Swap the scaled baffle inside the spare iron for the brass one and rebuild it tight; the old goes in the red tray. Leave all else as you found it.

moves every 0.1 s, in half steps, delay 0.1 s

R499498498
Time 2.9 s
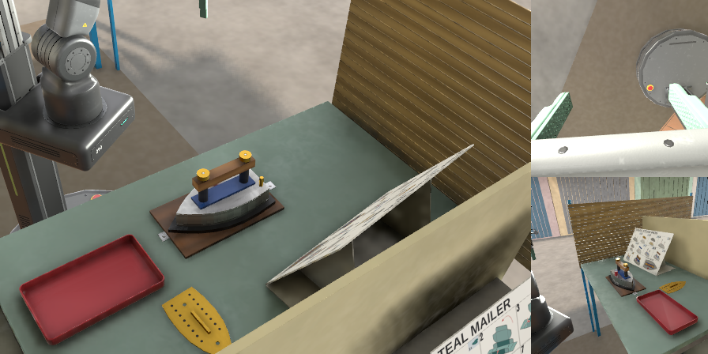C545 R481713633500600500463500407110e415608587

R499498482500496500500
R498496458500488500500
R499492430500482500500
R498490408500482500500
R498490394500482500500
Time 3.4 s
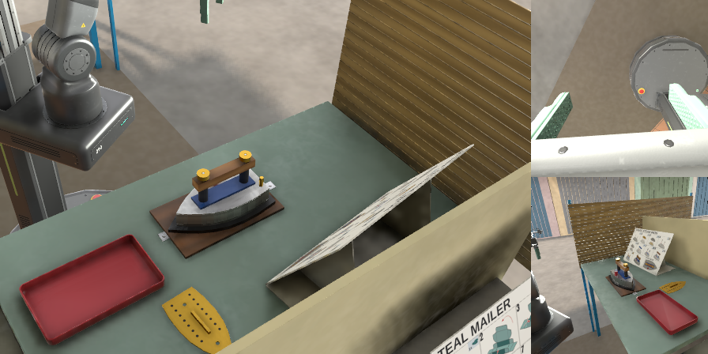C545 R481712619500600500474500403110e411606580

R499488392500482500500
R499488392500482500500
R499490392500482500500
R499490392497482499500
R499488392497482499500
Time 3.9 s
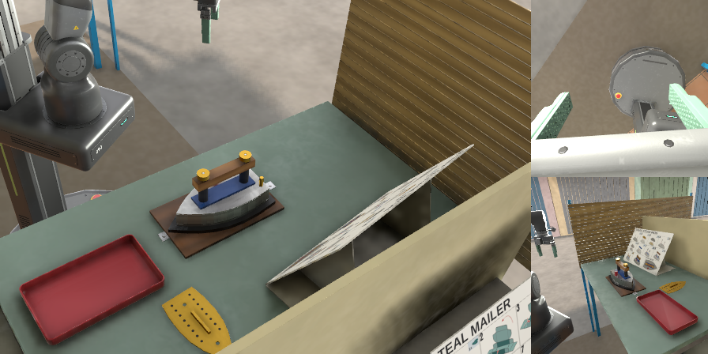C545 R481710591500600501491501400110e404604570

R498488390498482501500
R500490391498482501500
R500490391497482499500
R499488392497482499500
R499488392498482501500
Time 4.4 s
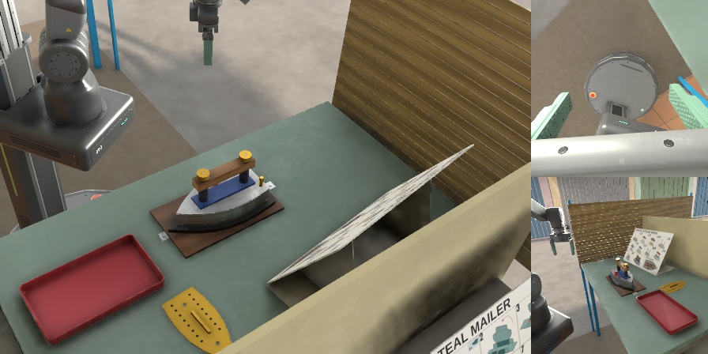C545 R481707562500600501508501400110e400604565

R500488391498482501500
R500490391497484499500
R499490392497484499500
R499490392498482501500
R500490391498482501500
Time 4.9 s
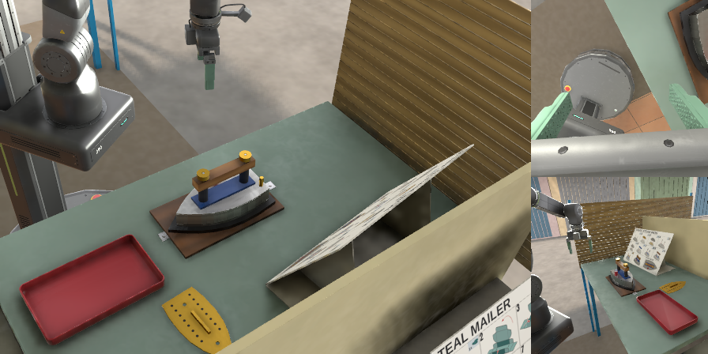C545 R481704533500600501524501403110e404604562

R500488391499482498500
R500488391500482500500
R499488392498482501500
R500490391498482501500
R499490394497482499500
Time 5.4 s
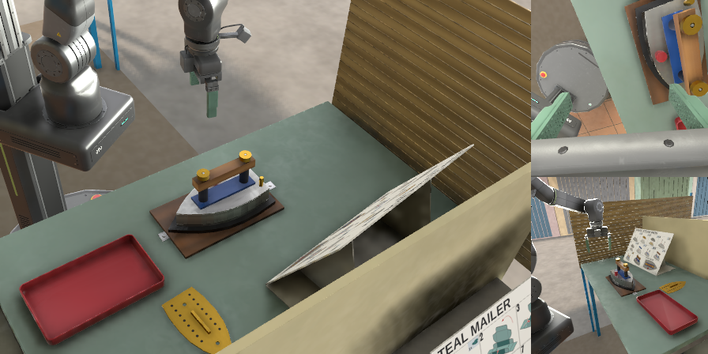C545 R481701504500600501540501408110e413606554

R501490393497482499500
R499492394498482501500
R498496394498482501500
R497504415498482501500
R498514442497482499500
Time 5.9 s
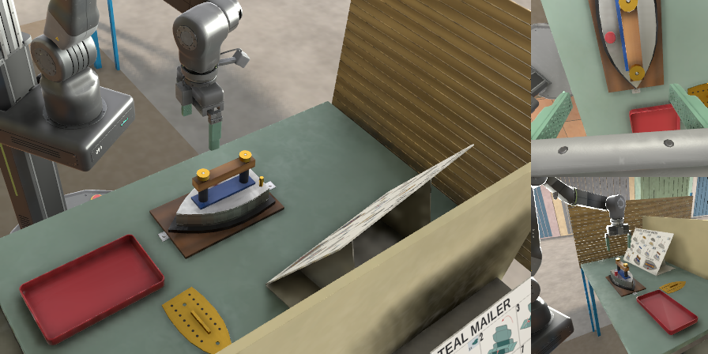C545 R482700476500600501555501417110e423610541

R500514470497486499500
hold
hold
hold
hold
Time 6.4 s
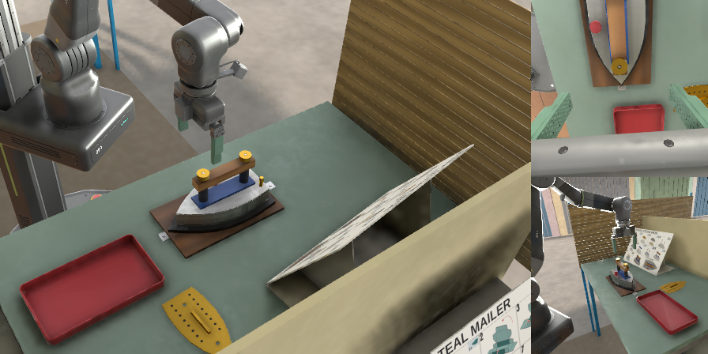C545 R482702472500600500560500420110e425612538

hold
R497496504
hold
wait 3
R499498507 B502500497
R500498516500498500500 B504500493
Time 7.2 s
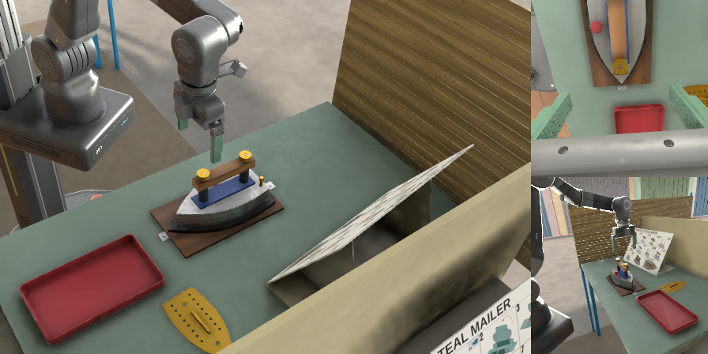C545 R482702473500600500560500420110e425611538

R501500522500494500500 B507501489
R500500530500494500500 B509501486
R500498534500494500500 B511501483
R501498536500492500500 B513501481
R502500538500492500500 B513502479
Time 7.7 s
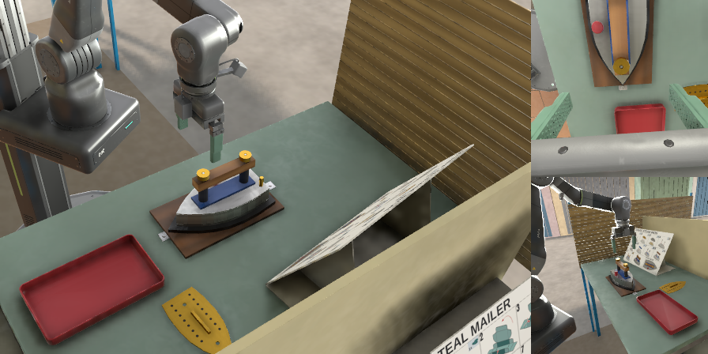C545 R482702473500600500560500420110e426610539

R502500538500492500500 B513502479
R499498537502492499500 B512501480
R499498532502492499500 B511501483
R498500526500494500500 B509501486
R500498521500496500500 B507501489
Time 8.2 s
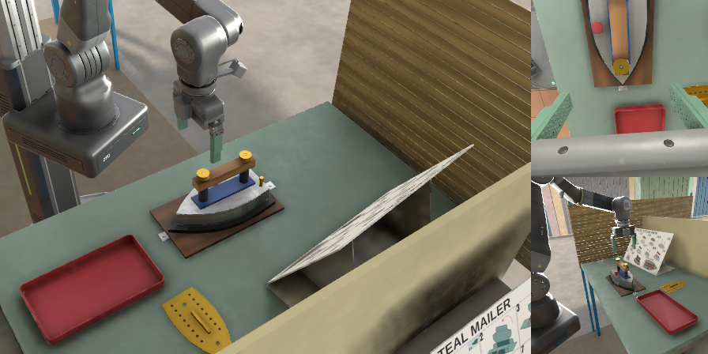C545 R482702473500600500560500420110e427608539

R499498514 B505500493
hold
hold
hold
R499506503500530500460
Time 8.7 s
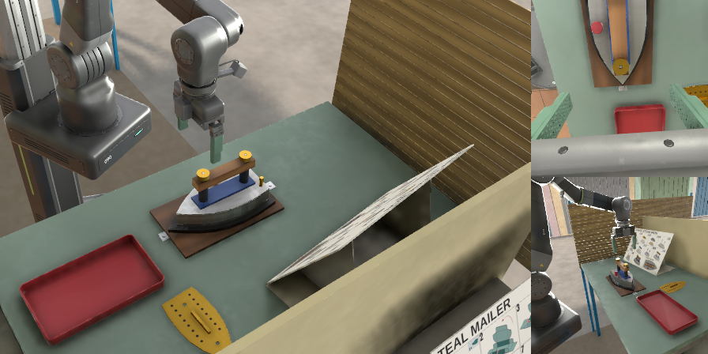C545 R482702473500600500560500420110e427608538

R502516504500558500460
R504524503500568500460
R504530503500570500460
R505538504500570500466
R506544503500570500500
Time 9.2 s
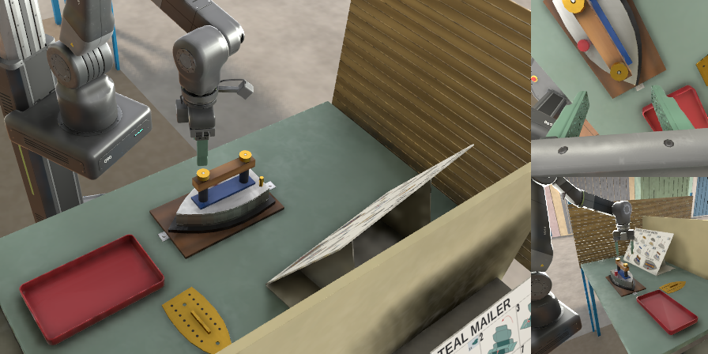C545 R483709473500600500504500400070e430609537

R504544503498570501500
R502540504498570501500
R501532502500568500500
R498526501499564498500
R498524501499542498500
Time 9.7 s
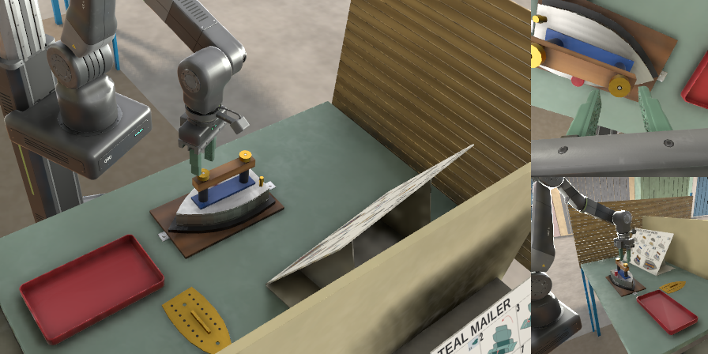C545 R484719473500600500443500418042e434611534

R499526503
R499526503
R499520503
R498510501
hold
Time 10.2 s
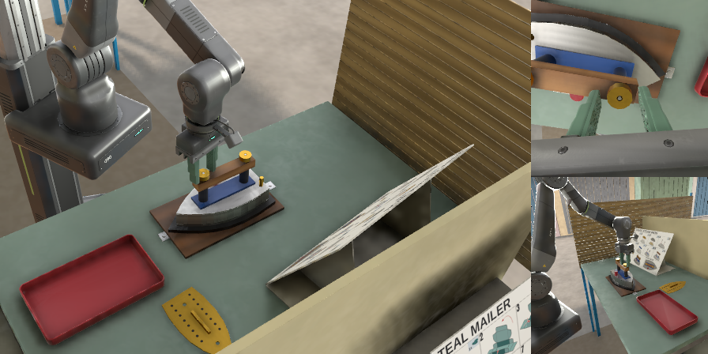C545 R484725474500600500438500422042e436612532

hold
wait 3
R500500500
hold
hold
R498498501
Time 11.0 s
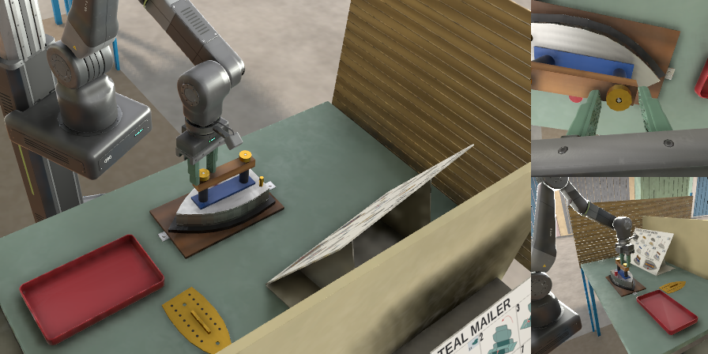C545 R484725473500600500438500422042e437612531

hold
R498498501500500500460
R499498503500500500460
R499498503500500500460
R498500501500500500460
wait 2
R498500501500492500500
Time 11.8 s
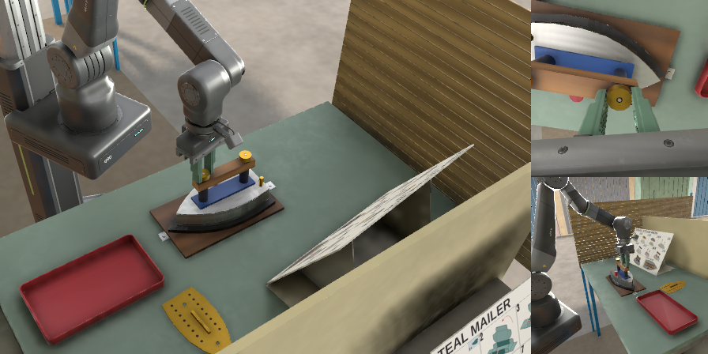C545 R484725473500600500438500422026e437612531

R498500501500454500500
R498500501500414500500
R498498501500394500500
R498498501500388500500
R498498501500388500500
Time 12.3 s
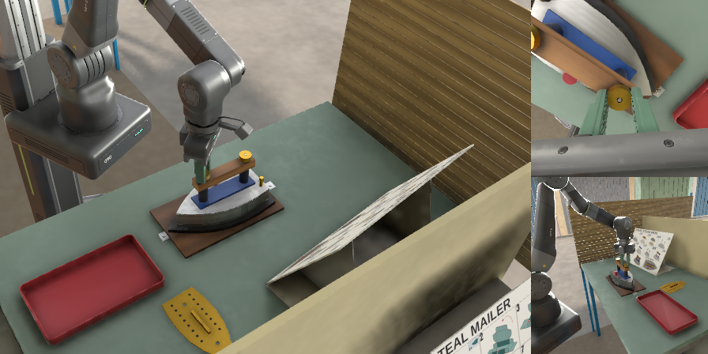C545 R484725473500600500497500400025e437612531

R498498501500388500500
R498498501500388500500
R498498501500390500500
R498498501500390500500
R498498501500388500500
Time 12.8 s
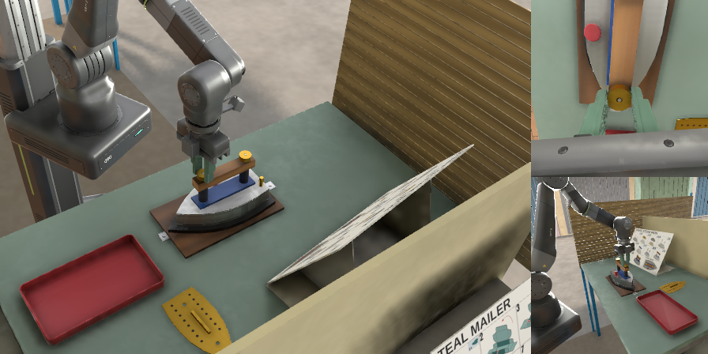C545 R484725473500600500585500447025e437612531

R498498501500388500500
R498498501500388500500
R498498501500388500500
R498498501500396500500
R498498501500436500500
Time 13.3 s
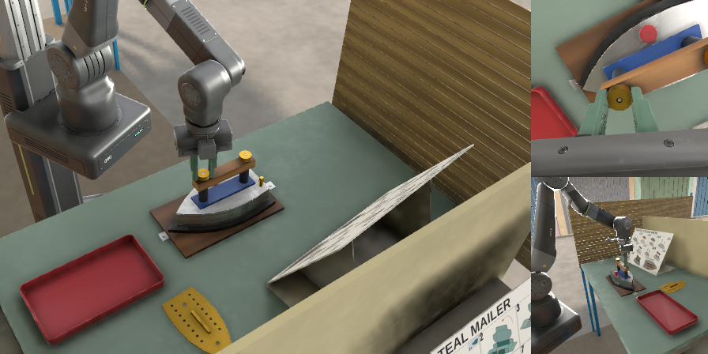C545 R484725473500600500589500546025e437612531

R498498501500476500500
hold
hold
R498498501500502500512
hold
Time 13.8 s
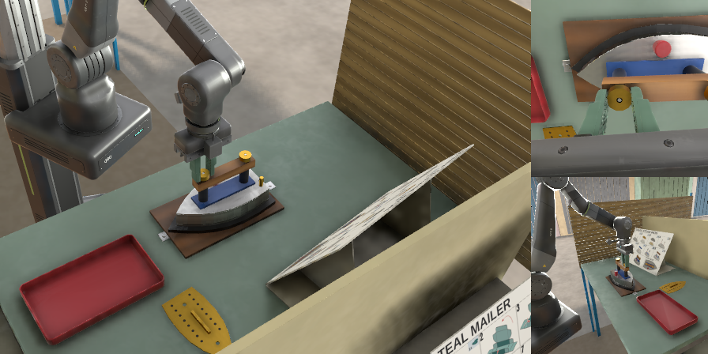C545 R484725473500600500579500562025e437612531

hold
hold
R498500501500506500500
R498500501500546500500
R499500503500588500500
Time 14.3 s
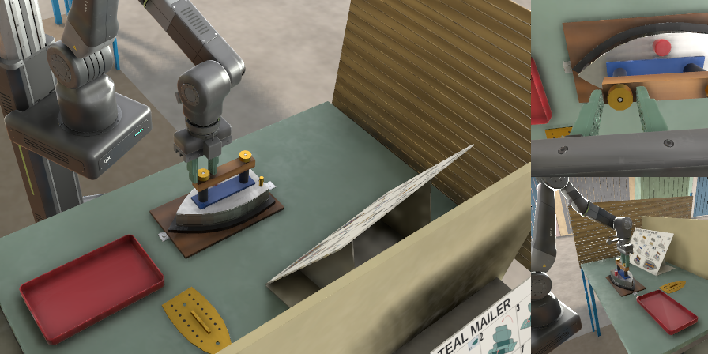C545 R484725473500600500587500550037e437612531

R499498503500608500500
R499498503500610500500
R498498501500610500500
R498500501500612500500
R498500501500612500500
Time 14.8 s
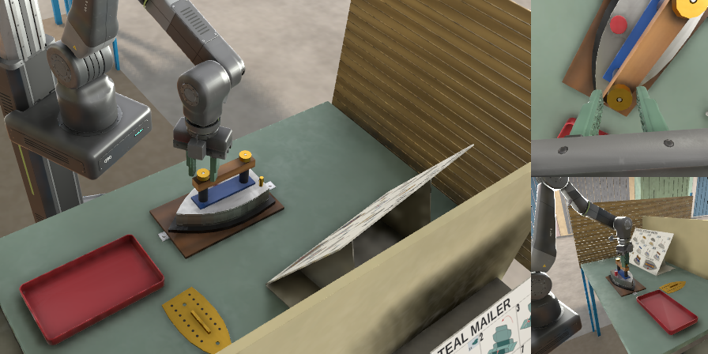C545 R484725473500600500588500452037e437612531

R498500501500610500500
R498498501498610501500
R499498503500612500500
R499498503500612500500
R498500501500610500500
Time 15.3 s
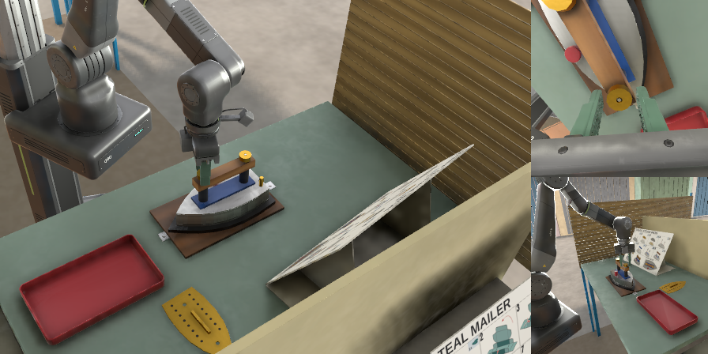C545 R484725473500600500503500400037e437612531

R498500501500610500500
R499498503500612500500
R499498503500612500500
R498498501500610500500
R498500501500610500500
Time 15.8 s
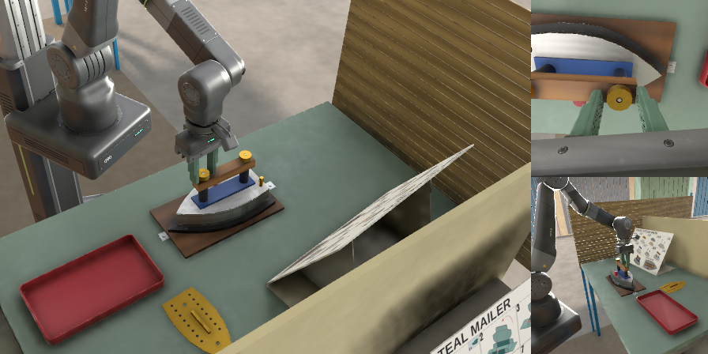C545 R484725473500600500416500446037e437612531

R498500501500612500500
R499500503500612500500
R498498501500612500500
R498498501499610498500
R498498501499610498500
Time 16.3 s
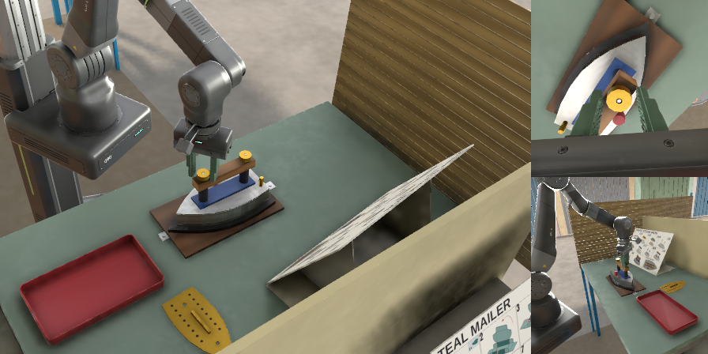C545 R484725473500600500411500545037e437612531

R499500503500612500500
R499500503500612500500
R499500503500610500500
R498498501500610500500
R498498501500612500500
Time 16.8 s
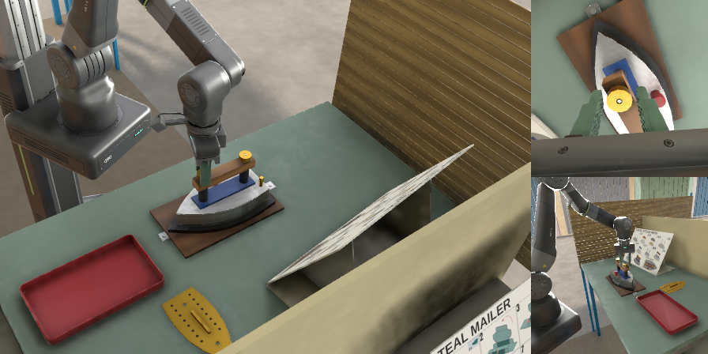C545 R484726473500600500494500600037e437612531

R498498501500604500500
R499498503500564500500
R499498503500524500500
hold
R498500501
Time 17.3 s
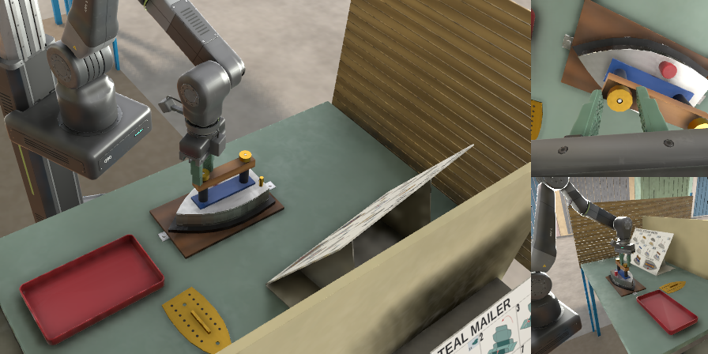C545 R484726473500600501543499590037e437612531

hold
hold
R498498501500500500463
hold
hold
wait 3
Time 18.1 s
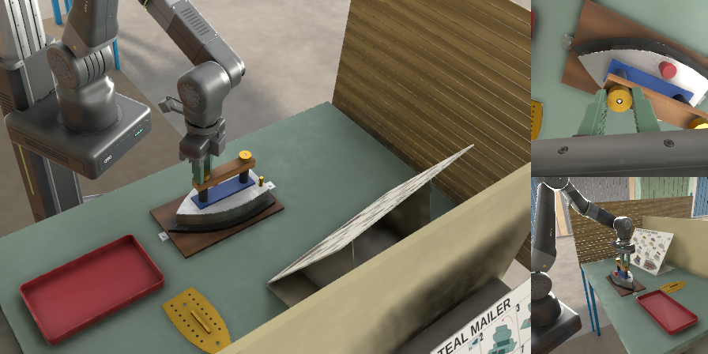C545 R484726473500600501543499590027e437612531

R498498501497474499500
R498498501497430499500
R498498501500400500500
R498498501500390500500
R499498503500388500500
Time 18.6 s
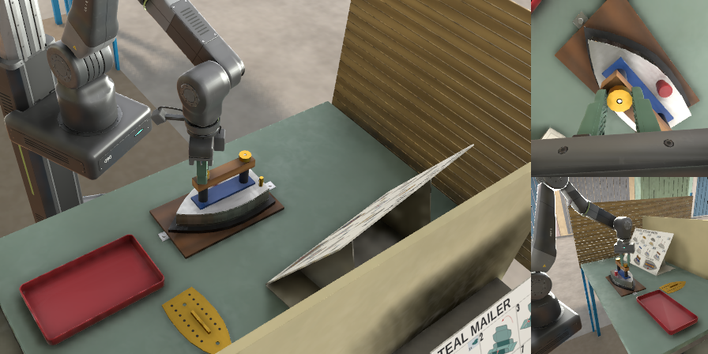C545 R484726473500600500479500598027e437612531

R499498503500390500500
R499498503500390500500
R499498503500388500500
R499498503500388500500
R499498503500390500500
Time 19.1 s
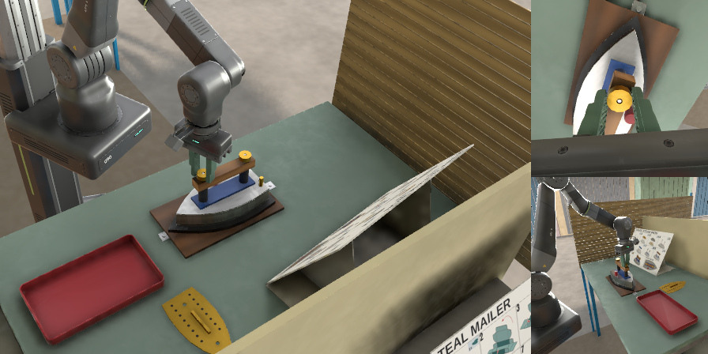C545 R484726473500600500405500532027e437612531

R499498503500390500500
R497498504500388500500
R497498504500388500500
R497498504500388500500
R497498504500388500500
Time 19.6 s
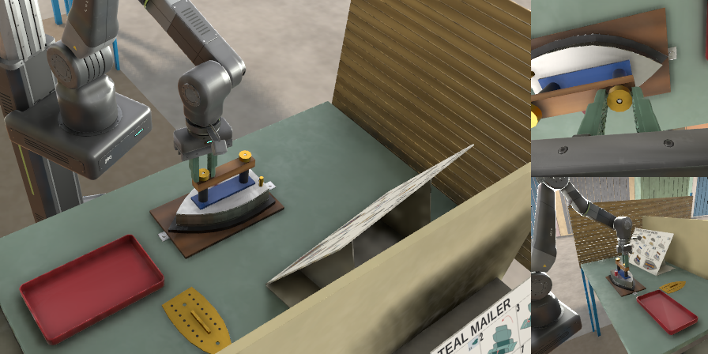C545 R484725473500600500424500435027e437612531

R496498502500390500500
R496498502500390500500
R496498502500388500500
R496498502500388500500
R496498502500390500500
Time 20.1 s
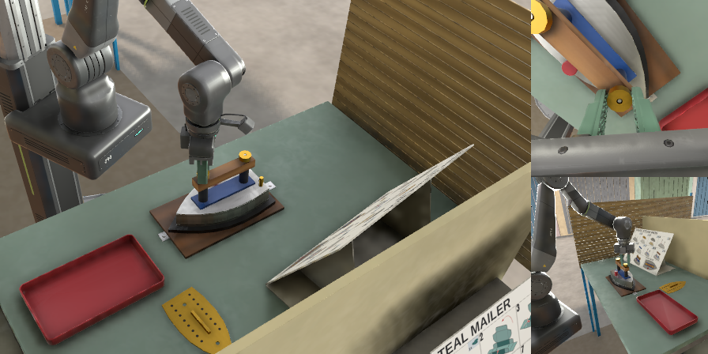C545 R484725473500600500518500402027e437612532

R496498502500390500500
R496498502500388500500
R496498502500388500500
R498498501500390500500
R498498501500390500500
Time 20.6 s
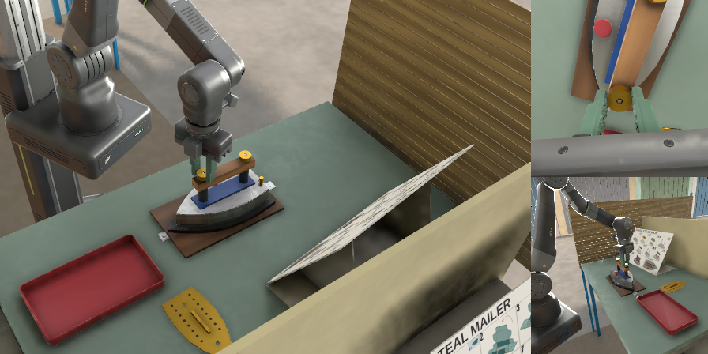C545 R484725473500600500594500465027e437612532

R498498501500388500500
R498498501500388500500
R498498501500390500500
R498498501500414500500
R498498501500458500500
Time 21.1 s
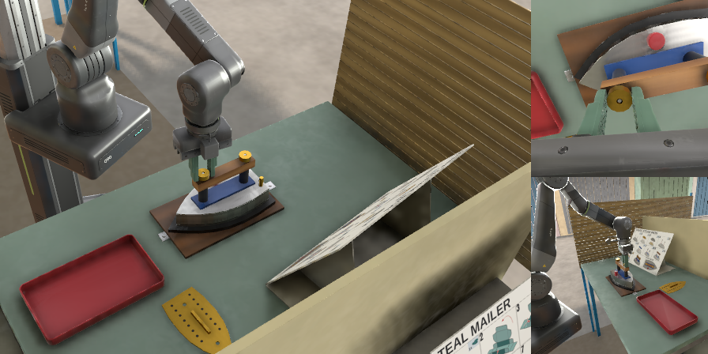C545 R484725473500600500582500558027e436612531

R498498501500488500500
hold
hold
R498498501500500500510
hold
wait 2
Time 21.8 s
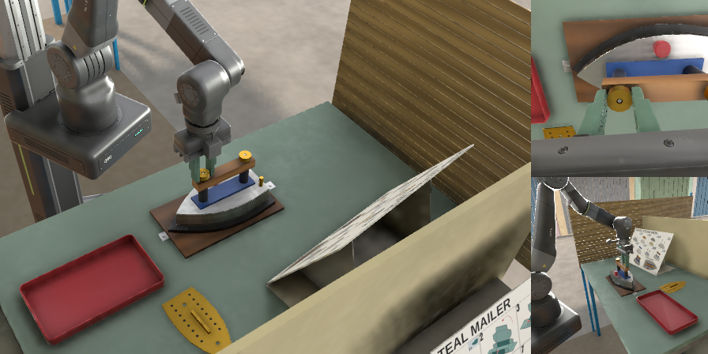C545 R484725473500600500578500562027e436612531

hold
hold
R499498503500526500500
R499498503500570500500
R498500501500600500500
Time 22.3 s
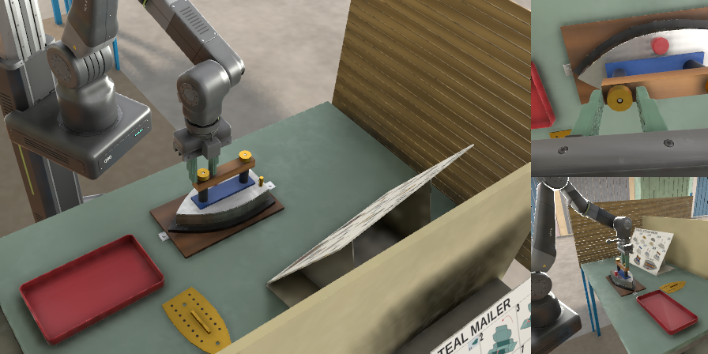C545 R484725473500600500591500542037e436612532

R498500501500610500500
R498498501500610500500
R499498503500610500500
R499498503500612500500
R498500501500612500500
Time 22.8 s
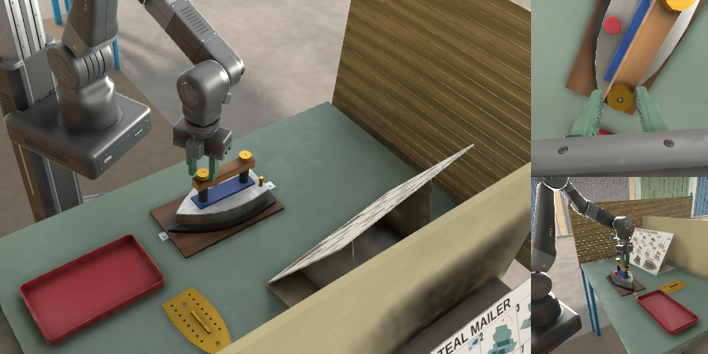C545 R484725473500600500582500443037e436612532

R498500501500610500500
R498498501500610500500
R499498503500612500500
R498498501500612500500
R498500501500610500500
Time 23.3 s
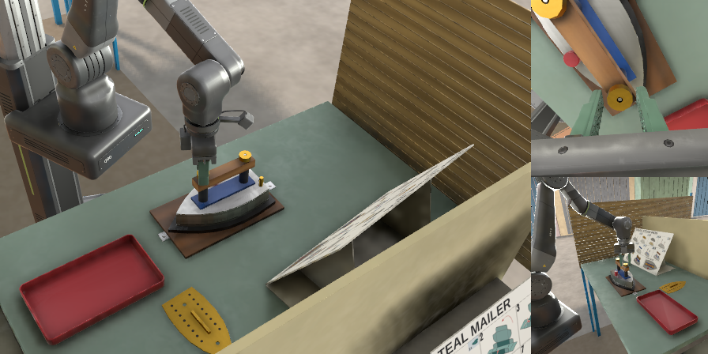C545 R484725473500600500493500400037e436612532

R500500500500610500500
R499498503500612500500
R499498503500612500500
R498498501500610500500
R498498501500610500500
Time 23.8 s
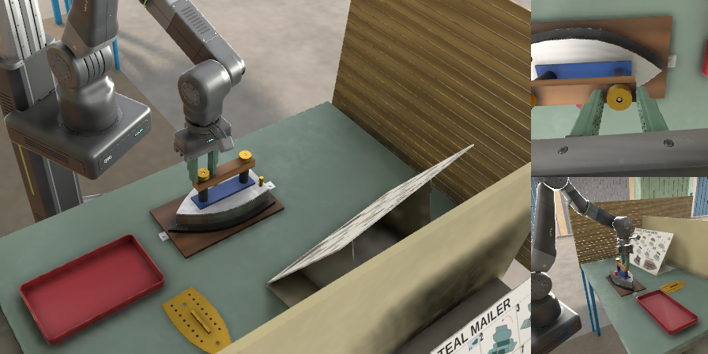C545 R484725473499600500411499455037e437612531

R498498501500612500500
R499500503499612498500
R498500501499612498500
R498498501500610500500
R498498501500610500500
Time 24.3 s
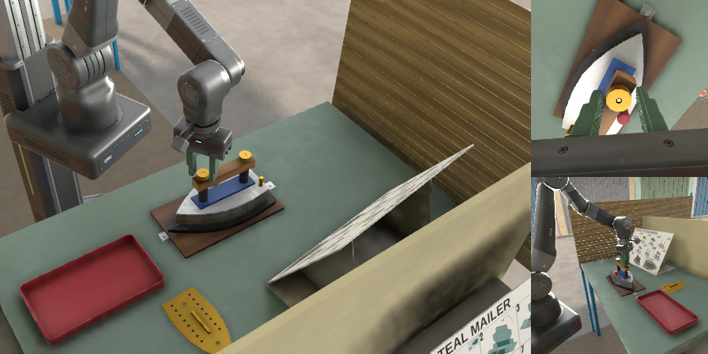C545 R484725473500600500416500554037e437612531

R499500503500612500500
R499498503500612500500
R499498503500610500500
R498498501499610498500
R498500501499612498500
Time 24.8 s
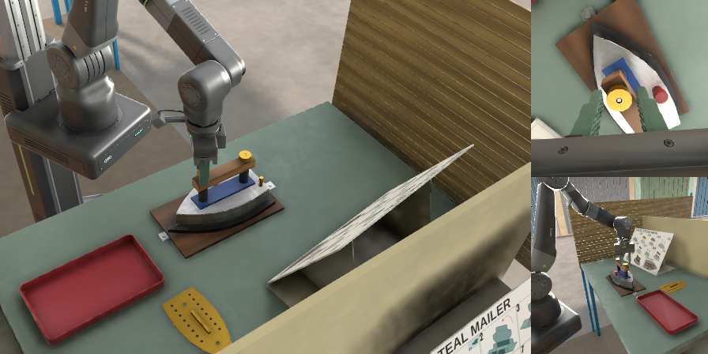C545 R484725473500600500504500600037e437612531

R498500501500586500500
R499498503500542500500
hold
hold
hold
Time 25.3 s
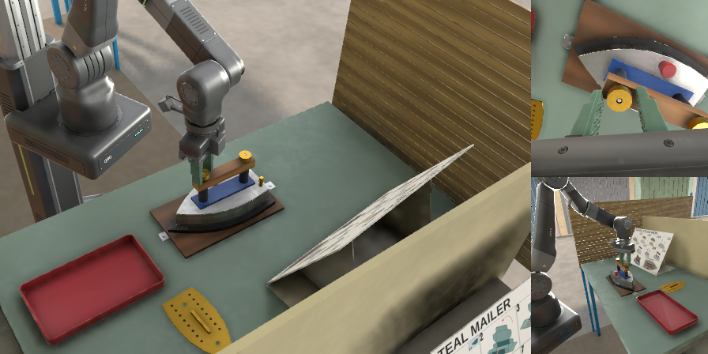C545 R484725473500600500543500590037e436612532

R498500501500500500463
hold
hold
hold
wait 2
R500498500500474500500
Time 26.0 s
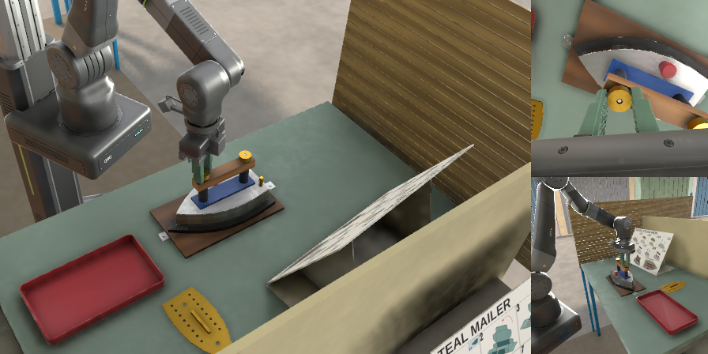C545 R484725473500600500543499590026e436612531

R500498500500430500500
R500498500500400500500
R498498501500390500500
R499498503500390500500
R499498503500390500500
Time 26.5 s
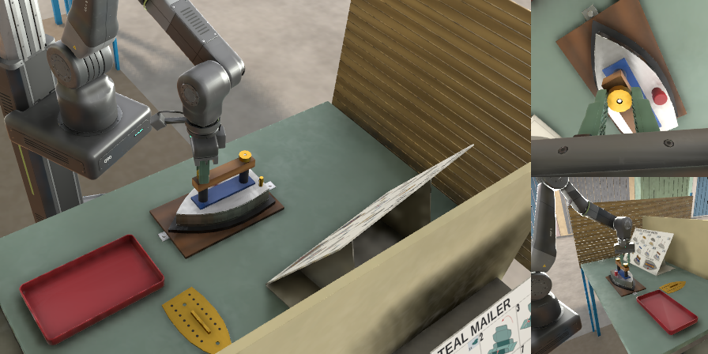C545 R484725473500600500460500592026e437612531

R499498503500388500500
R499498503500388500500
R499498503500388500500
R499498503500388500500
R499498503500390500500
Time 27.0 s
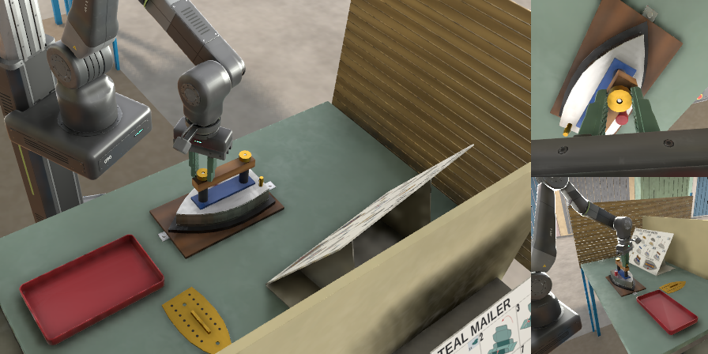C545 R484725473500600500401500512026e437612531

R497498504500390500500
R497498504500388500500
R497498504500388500500
R496498502500390500500
R496498502500390500500
